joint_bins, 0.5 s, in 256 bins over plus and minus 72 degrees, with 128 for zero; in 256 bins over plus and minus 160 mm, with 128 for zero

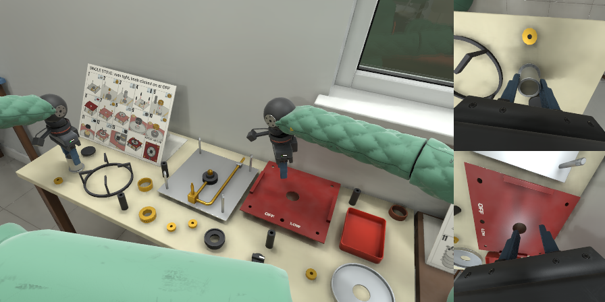R joints 104 4 -97 92 -84 90 -45, 703 226 112, 11 -13 -99, 75 66 0, 40. L joints 48 125 -70 111 106 -67 -9, 323 853 48, 0 0 -100, -6 100 0, 40. Torso joints 459. Base. Camera 68 -67 731, 60 49 -63, 64 -76 2

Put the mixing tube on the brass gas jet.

130 148 123 137 115 123 83 93 128 128 128 128 128 128 128 83 128 128 128 128
